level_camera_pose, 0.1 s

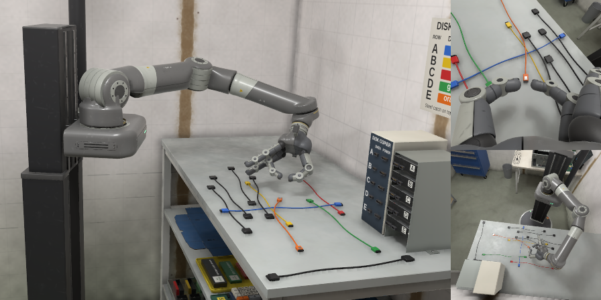R 215 546 1723, -27 70 -66, -95 -8 30, 17, tips 0 -21 158, 30 122 160, 0 19 160, -30 124 157. Base. Camera 613, 1 26 97, 100 -5 0
R554636681473570434405492530017t500500500i500500500m500500500r500500500 B500500500

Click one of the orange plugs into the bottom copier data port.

R553637680477585452405491530017i500504496
